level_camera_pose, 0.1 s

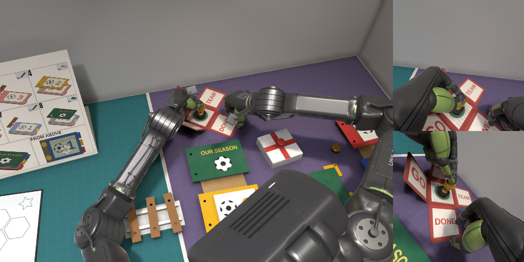R 112 868 704, -3 100 7, -52 -7 85, 14, tips 13 25 124, 16 65 125, 6 44 74, -10 40 66, -21 39 60. L 9 826 732, 65 66 37, 48 1 -88, 0, tips 18 -44 124, 17 -52 125, 7 -45 63, -10 -43 56, -22 -42 51. Base. Camera 885, 0 80 61, 100 0 0
R528717426497600507448493585014t500500500i500500500m500500500r500500500l500500500 L502707433565566537548501412000t500500500i500500500m500500500r500500500l500500500 B500500500

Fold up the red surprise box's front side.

R527718427497600507449493585001t504505500l499500500 L502710433565567536549500413000t502471485i506530483m500500501r500501501l500500501
